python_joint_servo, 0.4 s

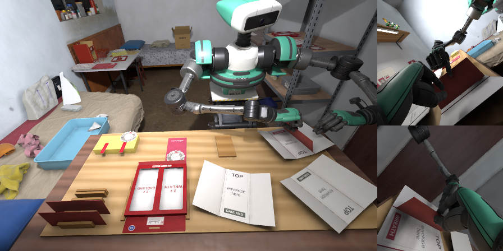R joints 77 29 -73 101 109 -34 -51, 460 151 87, 9 58 -81, -12 82 57, 0, tips 16 40 124, 17 51 125, 6 45 62, -10 43 56, -22 42 51. L joints 75 74 -71 91 160 -71 -93, 481 230 89, 1 -63 -78, -2 78 -63, 0, tips 15 -38 124, 16 -56 125, 6 -44 74, -10 -40 66, -22 -39 59. Torso joints 173. Base. Camera 1010 -264 542, -80 -3 -60, 0 100 -5
right.servo_j([1.339, 0.501, -1.269, 1.764, 1.907, -0.599, -0.893])
right.gripper.move(0.000)
right.move_thumb(0.016, 0.040, 0.124)
right.move_index(0.017, 0.051, 0.125)
right.move_middle(0.006, 0.045, 0.062)
right.move_ring(-0.010, 0.043, 0.056)
right.move_little(-0.022, 0.042, 0.051)
left.servo_j([1.309, 1.295, -1.240, 1.587, 2.795, -1.248, -1.623])
left.gripper.move(0.000)
left.move_thumb(0.015, -0.038, 0.124)
left.move_index(0.016, -0.056, 0.125)
left.move_middle(0.006, -0.044, 0.074)
left.move_ring(-0.010, -0.040, 0.066)
left.move_little(-0.022, -0.039, 0.059)
torso.move(0.173)
base.move(0.000, 0.000, 0.000)

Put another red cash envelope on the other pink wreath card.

right.servo_j([1.322, 0.501, -1.267, 1.762, 1.908, -0.591, -0.907])
right.move_thumb(0.017, 0.051, 0.120)
right.move_index(0.019, 0.041, 0.121)
right.move_ring(-0.010, 0.043, 0.055)
left.gripper.move(0.001)
left.move_thumb(0.015, -0.038, 0.125)
left.move_little(-0.021, -0.039, 0.059)
